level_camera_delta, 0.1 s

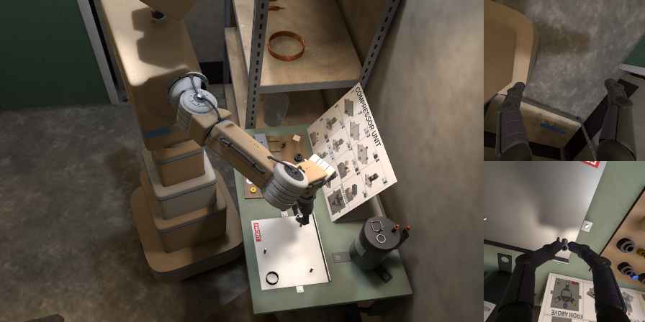R 242 1308 633, 0 100 0, -37 0 93, 7, tips 0 -11 146, 0 12 146. L -424 1561 1297, -16 99 5, -65 -14 75, 126, tips 0 75 146, 0 -74 147. Base. Camera 2181, 3 84 55, 100 -4 0

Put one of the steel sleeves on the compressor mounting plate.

R510497485500500500493t500507496i500488495 L500500500 B500500500
